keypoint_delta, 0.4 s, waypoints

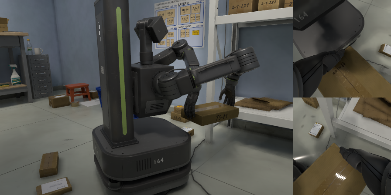R 400 310 1185, -69 69 -22, 55 69 48, 19, tips 50 78 70, 26 107 93, 4 113 99, -18 107 95, -38 91 81. L 256 311 1109, 58 69 44, 70 -69 17, 18, tips 50 -79 71, 27 -107 93, 5 -113 100, -17 -107 95, -38 -91 82. Base. Camera 673, -1 22 97, 100 3 0

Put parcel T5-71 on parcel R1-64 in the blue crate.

R497503499506506506489486491t500500500i499495503m500494504r501494504l501495503 L503502502492506499513486504t500500500i500506504m501506504r501504503l500504502 B486620529
